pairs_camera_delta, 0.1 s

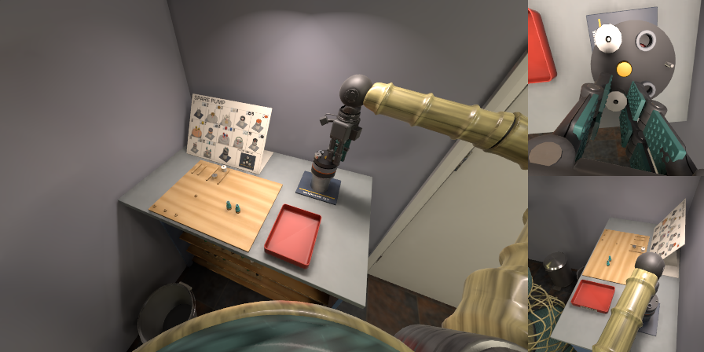R 261 -70 727, 0 74 68, 72 -47 51, 22. Base. Head -13 43. Camera 1520, 0 -73 -68

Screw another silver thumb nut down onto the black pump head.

position x=+0 y=+1 z=+0 rotation rx=+0.0 ry=+19.1 rz=+17.1 grip=-9 | base forward=+0 left=+0 turn_left=+0.0
